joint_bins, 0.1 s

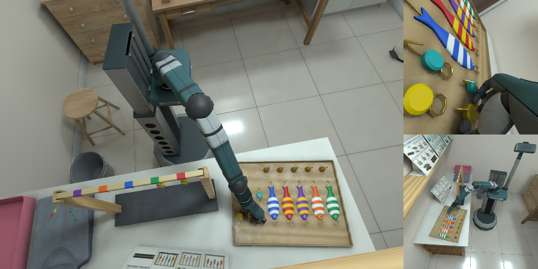R joints 60 68 72 -2 -35, 417 -624 784, -20 -33 -92, 84 -54 1, 22, tips 16 21 106, 17 72 107, 6 43 75. Torso joints 648. Base. Camera 302 -685 1908, -9 40 -91, 99 0 -10

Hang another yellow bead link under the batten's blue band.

128 128 128 128 128 58 128 128 128 128 128 128 128 128 128 128 128 128 128
